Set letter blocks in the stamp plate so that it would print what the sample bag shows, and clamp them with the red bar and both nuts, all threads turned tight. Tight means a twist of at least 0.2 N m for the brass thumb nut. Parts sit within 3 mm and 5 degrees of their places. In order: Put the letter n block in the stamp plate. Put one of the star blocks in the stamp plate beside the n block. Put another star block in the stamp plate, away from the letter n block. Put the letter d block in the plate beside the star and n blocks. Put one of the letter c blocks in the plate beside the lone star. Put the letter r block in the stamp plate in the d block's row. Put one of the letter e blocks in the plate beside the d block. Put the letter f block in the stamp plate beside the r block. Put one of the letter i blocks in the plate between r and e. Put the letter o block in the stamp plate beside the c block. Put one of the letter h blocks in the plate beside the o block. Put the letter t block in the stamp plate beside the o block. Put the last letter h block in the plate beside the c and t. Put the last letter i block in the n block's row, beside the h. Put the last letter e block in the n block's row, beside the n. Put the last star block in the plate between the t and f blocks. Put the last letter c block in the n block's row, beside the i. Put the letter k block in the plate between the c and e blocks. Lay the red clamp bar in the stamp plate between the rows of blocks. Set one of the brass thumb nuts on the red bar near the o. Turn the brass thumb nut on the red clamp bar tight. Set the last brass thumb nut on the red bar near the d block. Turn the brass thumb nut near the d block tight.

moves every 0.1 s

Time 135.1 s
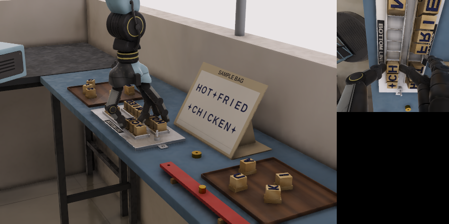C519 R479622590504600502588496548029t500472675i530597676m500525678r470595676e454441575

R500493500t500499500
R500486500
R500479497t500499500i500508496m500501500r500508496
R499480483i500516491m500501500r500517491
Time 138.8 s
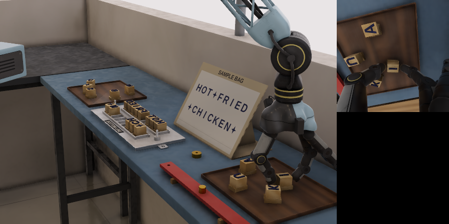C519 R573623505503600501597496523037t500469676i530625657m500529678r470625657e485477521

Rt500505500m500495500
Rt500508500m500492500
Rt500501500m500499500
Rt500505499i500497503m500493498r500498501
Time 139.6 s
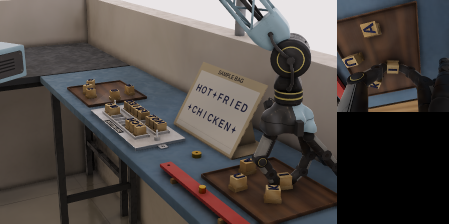C519 R573624505504600501597496523024t500475675i530618662m500523677r470618663e486477521

R500492500i500492506r500492506
R499487500i500492506m500483494r500492505
R499478500i500492505r500492505
R497472500r500492505
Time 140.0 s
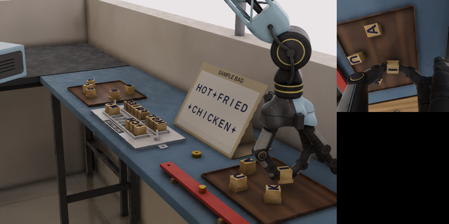C519 R572618505504600501597496523024t500475675i530609669m500523677r470607670e484474521

R485476498500499500500i500497502r500492505
R470483498i500496502r500493504
R455487505500498500500
R446488515500497500500
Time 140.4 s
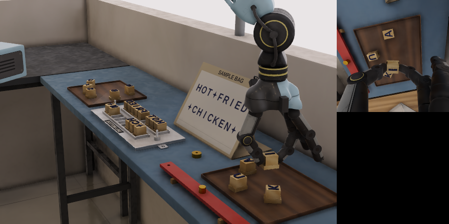C519 R561610505504600501597496524024t500475675i530603673m500523677r470600675e476461521

R441489525500496501500i500497502r500498501e470462507
R441490532500496501500i500496502
R442492536500496501500
R444494541500496501500i500499500r500499500
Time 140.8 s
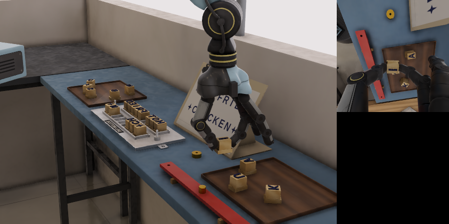C519 R536606518505600501595495530024t500475675i530599675m500522677r470598675e463445526

R446496543500496501500i500499500
R447496544501496501500i500498500r500499500
R448497546501496501500i500497501r500498501
R450498547500496502500i500497501
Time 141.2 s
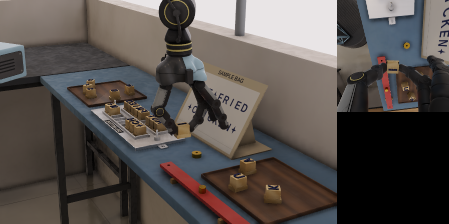C519 R512605536505600502593495535024t500475675i530596675m500522677r470597676e452435536

R453499550500496502500
R454500552500496501500
R456501553500496501500
R458502554500496501500
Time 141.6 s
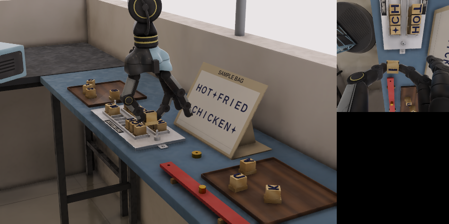C519 R492605558504600501591496541024t500475675i530595676m500522677r470595676e444429551

R462504556501497501500e490496528
R466506557501496500500e495499525
R474507555500496500500e498503528
R483509551500497501500e500506532
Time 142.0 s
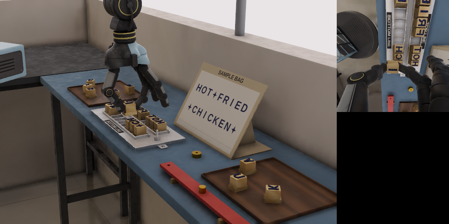C519 R479606579504600502589495545024t500475675i530595676m500522677r470595676e441429564

R492509543501498501500
R499509533501498500500
R502509519
R501509507
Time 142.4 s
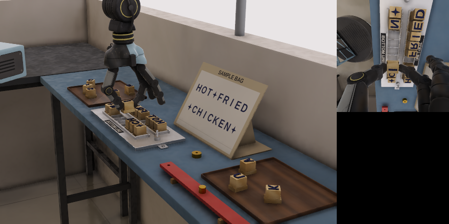C519 R476610596504600502588496548024t500475675i530595676m500522677r470595676e442432576

R501505500
hold
hold
R500500500
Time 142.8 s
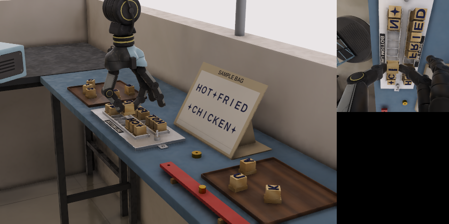C519 R476612597504600502588496548024t500475675i530595676m500522677r470595676e443433576

hold
hold
R500502500
R499505499
R499511499
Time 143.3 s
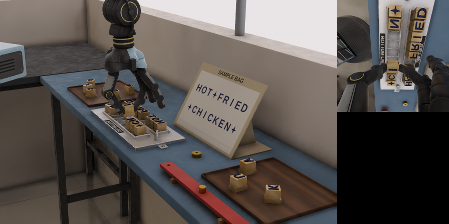C519 R476614597504600502588496548024t500475675i530595676m500522677r470595676e444434576

R500516500
R501516500
R500513500
R499509500
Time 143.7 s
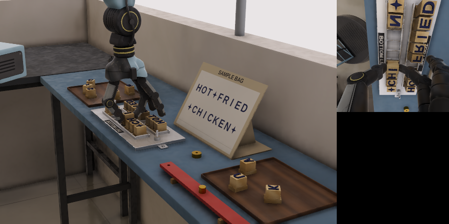C519 R476620597504600502588496548024t500475675i530595676m500522677r470595676e449439580

R499507500
R500506500
R500505500
R500504500
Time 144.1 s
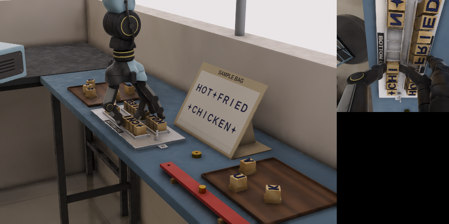C519 R476623597504600502588496548024t500475675i530595676m500523677r470595676e451441581

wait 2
Rt500509497m500487496
Rt500503499m500496499
Rt500499500m500501500
hold
Rt500499500
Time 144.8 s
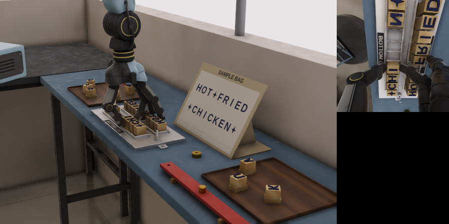C519 R476623597504600502588496548027t500474675i530595676m500525677r470595676e451441582

Rt500499500m500500499
R500499500t500498500m500501500
R500498500t500498500
R500496500t500498500m500501500
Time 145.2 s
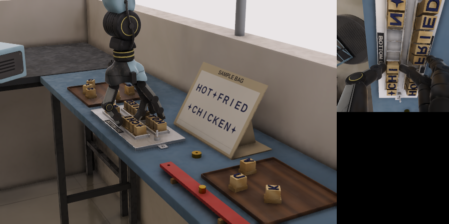C519 R476623597504600502588496548030t500472675i530595676m500525677r470595676e451441581

R499493500i500505497r500505497
R500485500i500515492m500502500r500516491
R500479501t500498501i500520489m500503501r500517490
R500478505500503500500i500518489r500518489
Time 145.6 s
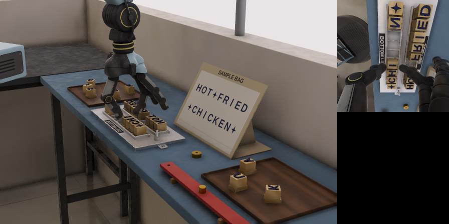C519 R476616597504600502588495548034t500470676i530611668m500528678r470609668e447436579

R499482512500507501500i500513491r500514490
R498488523500514501500t500499500i500510492r500511491
R498492534500519500500t500499500i500507494m500501500r500507494
R497496544499522500500i500505496r500505496e486503531
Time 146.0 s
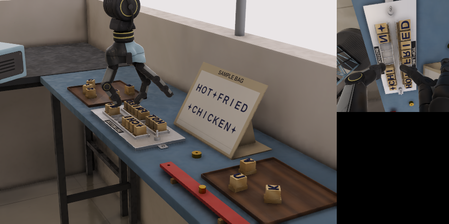C519 R475611608504600501596496527036t500469676i530622659m500529678r470622659e439433583

R496499550499522500500e490506530
R496501552500522500500
R496501554500522500500
R495500556500523500500
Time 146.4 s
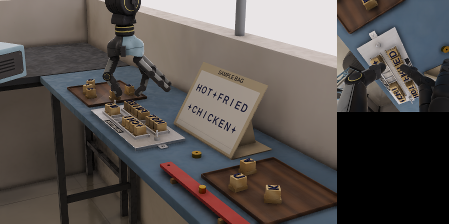C519 R473611628504600500600496497037t500469676i530625657m500529678r470625657e434437598

R495500558500524499500
R496500559500525499500
R495500561501526500500
R495500562501526500500
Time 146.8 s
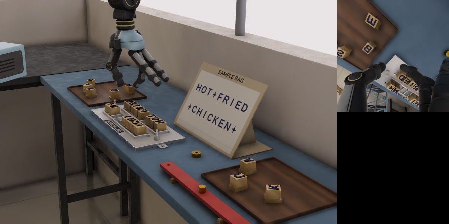C519 R471611657503600498589497455037t500469676i530624657m500529678r470624657e424443615

R496500562500526499500
R495501560500525499500
R496502551500524499500
R498504538501521499500
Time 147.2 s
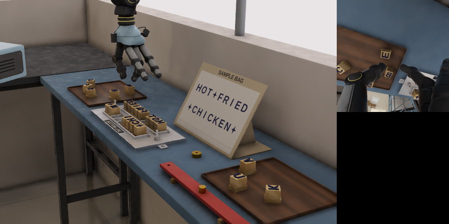C519 R469611681502600496567496426037t500469676i530624657m500529678r470624657e414452631

R498507525501514500500
R499509514501508500500
R500510505
R500509501e505505502
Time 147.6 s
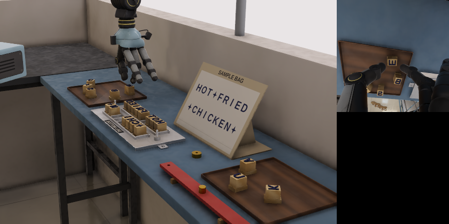C519 R468615686502600497558496419037t500469676i530624657m500529678r470624657e412458637

R500506500e505503500
R501503499500500500500e503501500
hold
R500500500
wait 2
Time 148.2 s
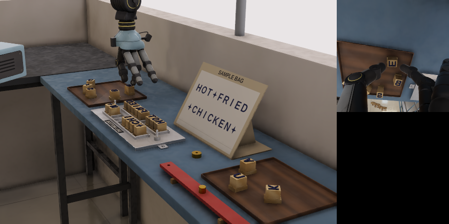C519 R468616686502600497558496419037t500469676i530624657m500529678r470624657e414459637

R500504500
R500509501
R500514501
R500516500
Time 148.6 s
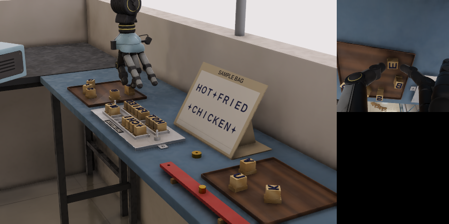C519 R468620686502600497558496419037t500469676i530624657m500529678r470624657e414461639

R500513499
R500508500t500502500m500498500
Rt500505500m500495500
hold
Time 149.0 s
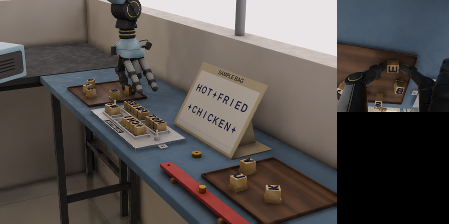C519 R468624686502600497558496419034t500470676i530624657m500528678r470624657e416463640

R500500500t500505500m500495500
Rt500505500m500495500
Rt500501500m500499500
Rt500504499m500493498r500499501
Rt500509497i500496504m500486495r500496504
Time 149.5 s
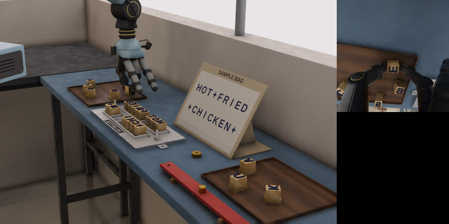C519 R468624686502600497558496419027t500474676i530624657m500524678r470624657e416463640

Rt500513495i500491507m500480492r500491507
R500499500i500491507m500482493r500491507
R500497500t500513495i500492506m500481493r500492506
R500492500t500513496i500492506r500492506
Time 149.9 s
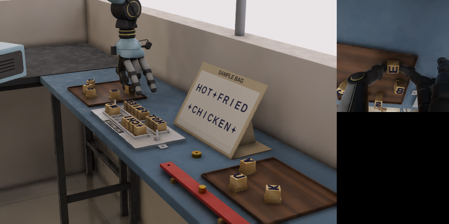C519 R468623686502600497558496419024t500475676i530615665m500523678r470615665e415463640

R500487500i500492505r500492505
R500478500i500492505r500492505
R500472498500499500500i500492505r500492505
R500472493500495500500i500492505r500492505
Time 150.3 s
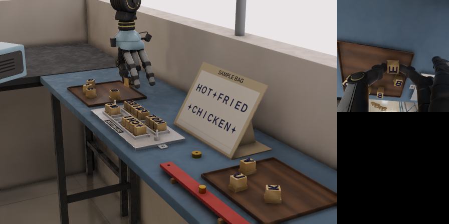C519 R468615686502600497559496419024t500475676i530606671m500523678r470606671e413458636

R499476486500490500500i500492504r500492504
R499483474500482500500r500496502
R499488461499474500500r500497501
R498494445499468501500i500496502r500497501
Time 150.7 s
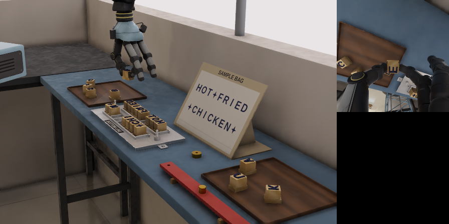C519 R468607675504600498578496437024t500475676i530598675m500523678r470599675e414448627

R497498434500465501500
R497500430500465501500r500497501
R498500432500466500500
R498500438500468500500
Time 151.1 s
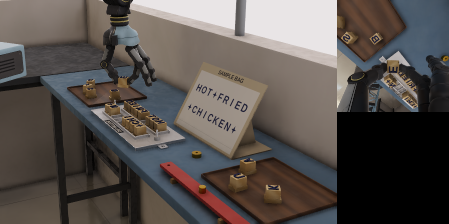C519 R467607647504600500599496484024t500475676i530595677m500523678r470595676e423437608

R497499442499471501500
R498500446499472501500
R498503451499471501500
R498505458499473500500
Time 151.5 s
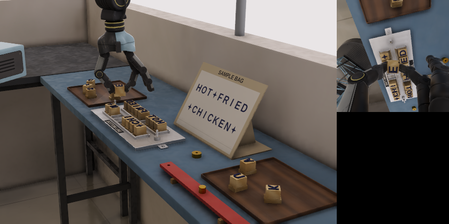C519 R466607623504600501596496529024t500475676i530595677m500523678r470595676e431432592

R499509471500480501500
R499511484500489501500
R500511493499496500500
R500508498499499500500
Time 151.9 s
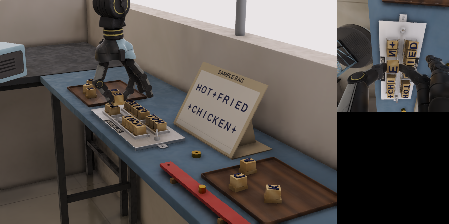C519 R466611615503600502588496547024t500475676i530595677m500523678r470595676e436433587

R500504500
hold
hold
hold
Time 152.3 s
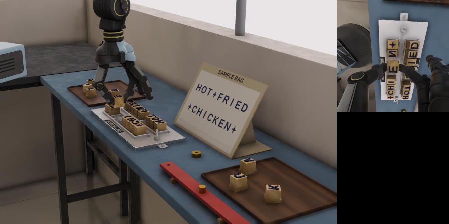C519 R466612615503600502588496547024t500475676i530595677m500523678r470595676e437434588

R500500500
hold
hold
R499502500500499500500
R500505499
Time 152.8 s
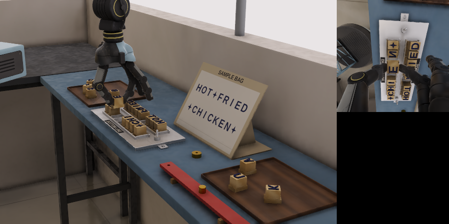C519 R466613615503600502588496548024t500475676i530595677m500523678r470595676e437434588

R500511499
R500515500
R500515500
R500512500
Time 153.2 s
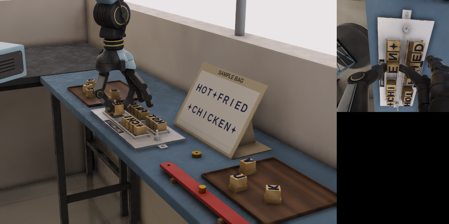C519 R466619615503600501588497548024t500475676i530595677m500523678r470595676e441438592

R500508500
R500507500
R500506500
R499505500
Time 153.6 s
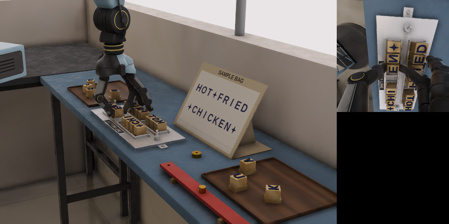C519 R466622615503600502588497548024t500475676i530595677m500523678r470595676e443441594

R499504500
hold
R500502500
R500502500500499500500
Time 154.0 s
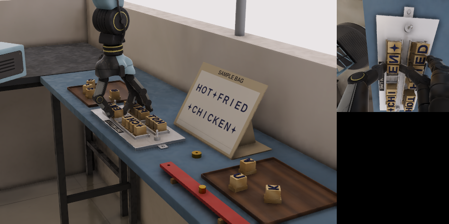C519 R466623614504600502588496548024t500475676i530595677m500523678r470595676e443441595

hold
hold
hold
hold
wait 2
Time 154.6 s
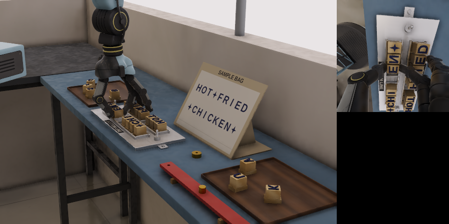C519 R466623614504600502587496549024t500475676i530595677m500523678r470595676e443441595

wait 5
R500500500t500508498m500489497
Rt500501500m500498500
Rt500499500m500501500
hold
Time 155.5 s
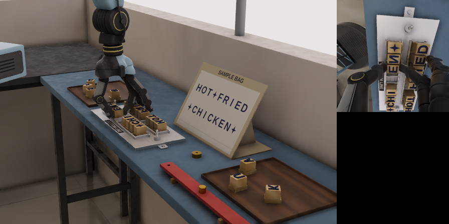C519 R466623614504600502587496549026t500474676i530595677m500524678r470595676e443441595

Rt500499499m500501499
hold
R500500500t500497500m500504500
R500499500t500496500
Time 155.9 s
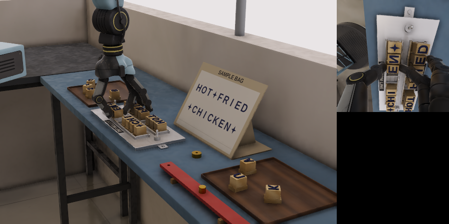C519 R466623614504600502587496549028t500473676i530595677m500524677r470595676e443441595

R501497500t500497500m500505500
R501493500
R500485500t500501500m500503500
R499479500t500499500i500504498r500504498
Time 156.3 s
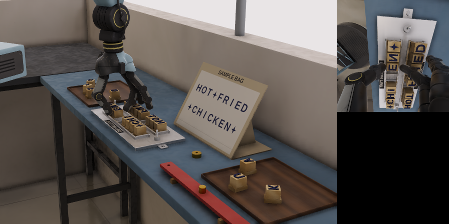C519 R466619614504600502587496549036t500470676i530595677m500529677r470595676e441438593

R497479505500499500500i500517491r500515492
R495483511500496500500i500520488m500500501r500520489
R490488523500492500500i500520487r500520488e490494499
R484492534500489501500i500513490r500516488e490498508
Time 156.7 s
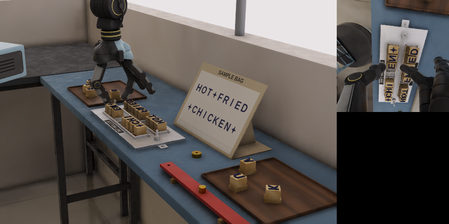C519 R464612618504600502585495552037t500469676i530610668m500530678r470610668e435433590

R478497546500487501500i500511492r500511491e486502520
R473499556500486500500i500507494e484506528
R471500561500485500500r500504497e485507530
R471500561500485500500i500502498e486509530
